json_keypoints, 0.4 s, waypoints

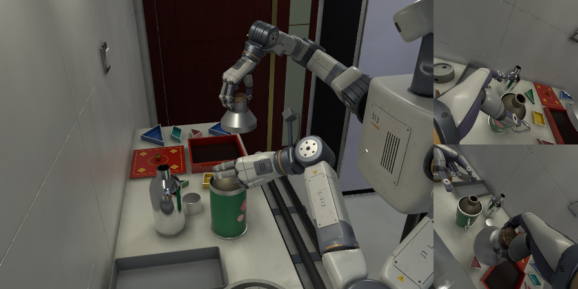R 432 -315 330, 0 0 -100, 93 37 0, 42, tips 15 17 124, 24 74 125, 6 74 125, -10 43 56, -22 42 51. L 486 -69 258, 22 -81 -54, -96 -27 0, 96, tips 16 12 123, 24 -106 124, 6 -106 125, -10 -41 67, -22 -39 60. Base. Camera 637 697 750, -11 -87 -48, -99 15 -4
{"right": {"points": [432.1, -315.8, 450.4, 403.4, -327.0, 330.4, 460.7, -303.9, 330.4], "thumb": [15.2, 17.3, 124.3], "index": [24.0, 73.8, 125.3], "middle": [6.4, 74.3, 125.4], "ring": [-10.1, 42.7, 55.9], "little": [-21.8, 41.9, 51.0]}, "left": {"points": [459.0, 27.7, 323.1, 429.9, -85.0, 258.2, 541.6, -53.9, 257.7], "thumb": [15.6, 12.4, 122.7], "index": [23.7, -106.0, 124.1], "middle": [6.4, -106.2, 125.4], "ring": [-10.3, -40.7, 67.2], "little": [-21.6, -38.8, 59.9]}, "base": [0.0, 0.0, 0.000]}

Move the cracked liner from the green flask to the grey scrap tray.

{"right": {"points": [432.0, -315.8, 450.7, 410.4, -324.2, 330.6, 453.7, -306.7, 330.7], "thumb": [17.6, 45.3, 117.2], "index": [22.2, 59.7, 122.2], "middle": [6.1, 60.4, 121.4], "ring": [-10.6, 42.3, 56.4], "little": [-21.1, 41.2, 51.9]}, "left": {"points": [463.5, 9.8, 311.1, 442.1, -100.7, 246.2, 538.2, -73.9, 245.7], "thumb": [14.6, -5.6, 124.7], "index": [23.7, -91.0, 125.1], "middle": [6.4, -94.2, 125.4], "ring": [-10.3, -40.6, 65.8], "little": [-20.9, -38.9, 60.3]}, "base": [0.0, -0.2, 0.000]}
